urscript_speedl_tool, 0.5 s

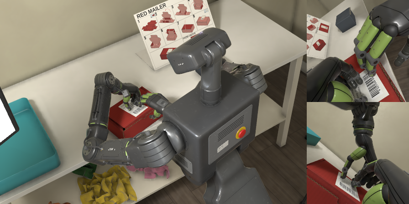R -141 1271 1264, -48 77 42, -58 -64 50, 50, tips 15 14 124, 21 79 125, 4 79 125, -12 79 122, -27 82 109. L -201 1283 1309, 1 100 -6, -71 -3 -70, 24, tips 15 -28 124, 21 -66 125, 4 -66 126, -13 -67 122, -27 -69 109. Base. Camera 1391, -6 69 72, 100 9 0

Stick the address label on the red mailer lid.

speedl(in_tool([0.019, -0.023, 0.031, 0.06, 0.00, 0.04]), a=5) # right
rq_move(122) # right
set_thumb([0.000, 0.000, 0.000]) # right
set_index([0.000, 0.000, 0.000]) # right
set_middle([0.000, 0.000, 0.000]) # right
set_ring([0.000, 0.000, 0.000]) # right
set_little([0.000, 0.000, 0.000]) # right
speedl(in_tool([0.000, -0.001, 0.000, 0.00, 0.00, 0.00]), a=5) # left
rq_move(194) # left
set_thumb([0.000, 0.000, 0.000]) # left
set_index([0.000, 0.000, 0.000]) # left
set_middle([0.000, 0.000, 0.000]) # left
set_ring([0.000, 0.000, 0.000]) # left
set_little([0.000, 0.000, 0.000]) # left
set_base([0.000, 0.000, 0.000])
